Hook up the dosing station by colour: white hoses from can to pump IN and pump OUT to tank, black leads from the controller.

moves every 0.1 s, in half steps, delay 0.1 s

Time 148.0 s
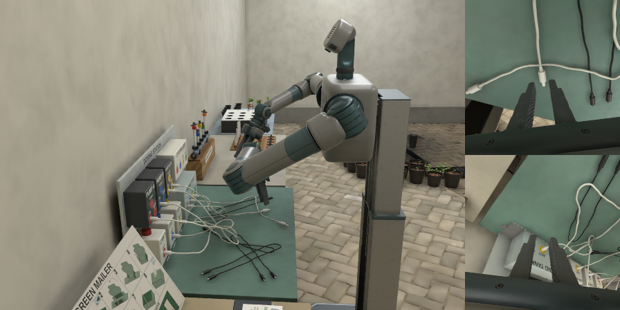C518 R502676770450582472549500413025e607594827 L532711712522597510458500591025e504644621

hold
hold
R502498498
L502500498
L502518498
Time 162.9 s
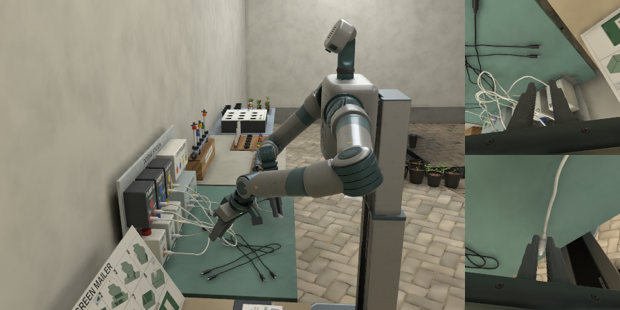C518 R541708675515597481583498555013e546661771 L481676572457581539434500425025e572593495

R381434458501580494500
R379438459501582494500
R377438459502584496500e442474450
R379440459501584494500e435460453
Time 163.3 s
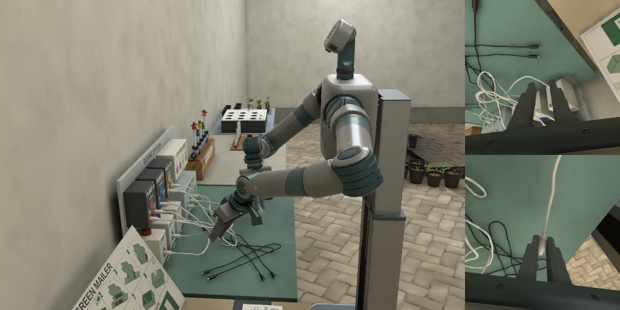C518 R521698668509597477599494512013e538659763 L481676572457581539434500425025e572593495

R377438457500584496500
R377438457497584494500
R377438457497584494500e444460444
R379438459497584494500e440450446
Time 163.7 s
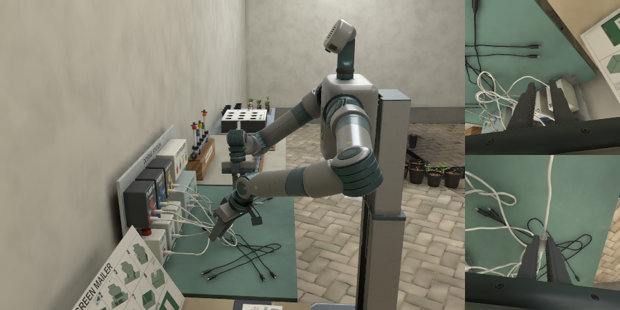C518 R500688661501597474593490464013e528653754 L481676572457581539434500425025e572593495

R377438459498584496500e443448442
R377438459496584496500
R377438459494584499500
R377438461494584499500 L502498502
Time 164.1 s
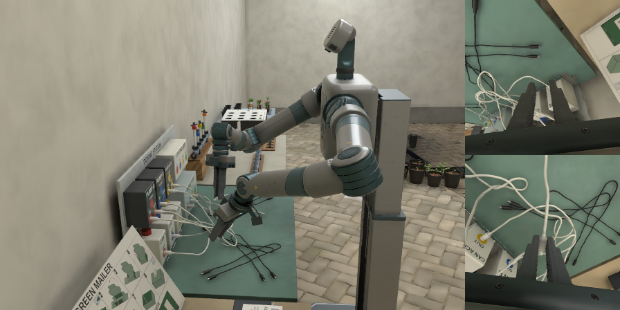C518 R479678653492596475565486425014e518645744 L481676572457581539434500425025e572592495

R377438463494584499500
R377438463494584499500
R378444465494582501500
R384458466494578503500
